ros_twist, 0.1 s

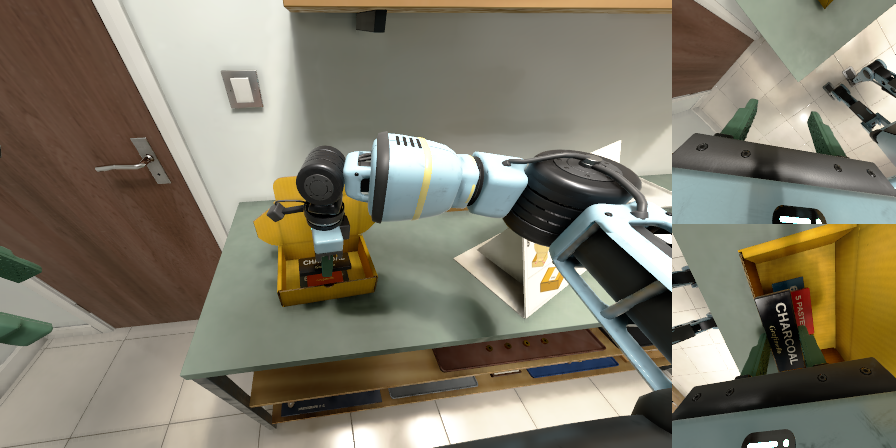R 495 -23 103, 0 2 -100, 100 6 0, 39. L 343 281 283, 21 0 -98, -79 -59 -17, 71. Base. Head -7 42. Camera 194 -10 484, 74 -9 -67, -12 -99 0

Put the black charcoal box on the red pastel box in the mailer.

right_twist: {linear: {x: 0.063, y: 0.005, z: -0.099}, angular: {x: 0.00, y: -0.01, z: -0.04}}
right_gripper: {position: 0.036}
left_twist: {linear: {x: 0.000, y: 0.000, z: 0.000}, angular: {x: 0.00, y: 0.00, z: 0.00}}
left_gripper: {position: 0.071}
cmd_vel: {linear: {x: 0.000, y: 0.000}, angular: {z: 0.00}}
head: {pan: 0.00, tilt: 0.00}
